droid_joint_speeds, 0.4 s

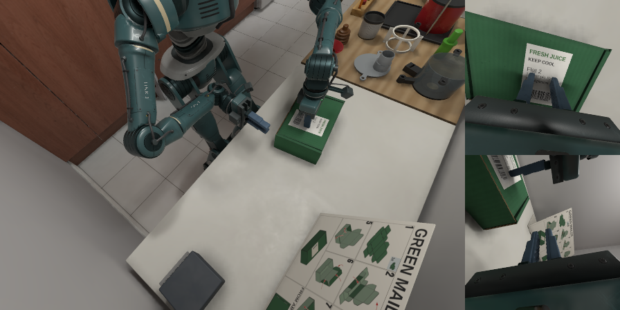R joints 38 45 -103 126 -55 -96 14, 388 -157 127, 99 -6 -8, 8 -1 100, 13. L joints 69 7 -84 78 64 -89 78, 479 -26 91, 9 2 -100, 13 -99 -1, 30. Torso joints 401. Base. Camera 599 -526 710, -35 35 -87, 79 61 -8

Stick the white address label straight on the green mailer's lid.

[0.01, 0.17, 0.00, 0.07, -0.01, 0.08, 0.07, 0.88, -0.02, -0.01, -0.01, -0.02, -0.02, 0.01, -0.01, 0.72, -0.001, 0.000, 0.000, 0.000]
